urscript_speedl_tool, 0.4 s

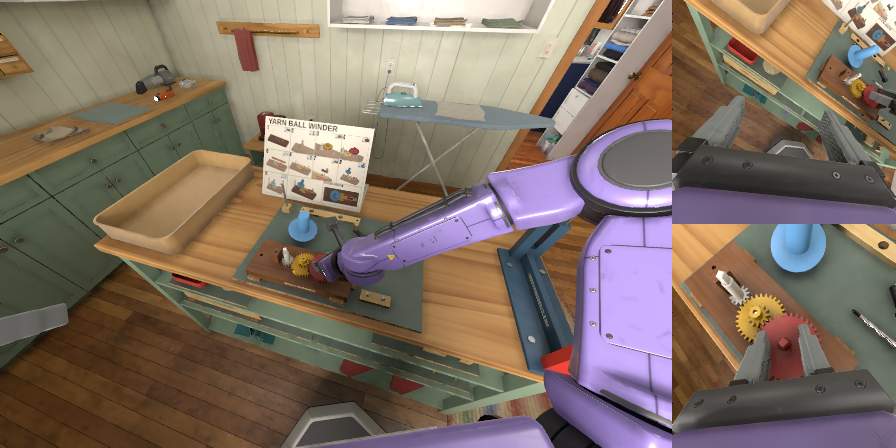R -34 506 349, -41 76 50, 77 0 64, 37. L -427 310 114, 8 74 66, 98 -19 10, 94. Base. Head -6 46. Camera 593, 0 72 70, 100 0 0

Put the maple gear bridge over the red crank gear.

speedl(in_tool([0.076, 0.060, -0.086, 0.10, 0.00, -0.12]), a=5) # right
rq_move(97) # right
speedl(in_tool([0.000, 0.000, 0.000, 0.00, 0.00, 0.00]), a=5) # left
rq_move(0) # left
set_base([0.000, 0.000, 0.000])
set_head([0.00, 0.00])
